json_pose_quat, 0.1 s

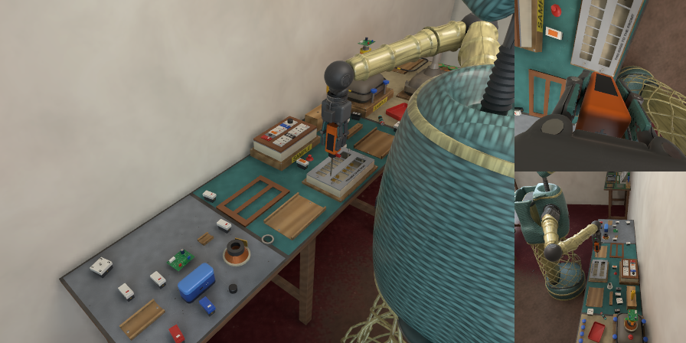R 459 -367 227, 0 0 -100, -99 17 0, 41. Camera 63 655 933, 46 -65 -61, -84 -54 -6
{"arm": {"position": [0.459, -0.367, 0.227], "rotation": [0.001, -0.646, 0.764, 0.000], "gripper": 0.041}}

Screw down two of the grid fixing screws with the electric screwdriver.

{"arm": {"position": [0.452, -0.366, 0.224], "rotation": [-0.004, -0.642, 0.767, 0.004], "gripper": 0.025}}
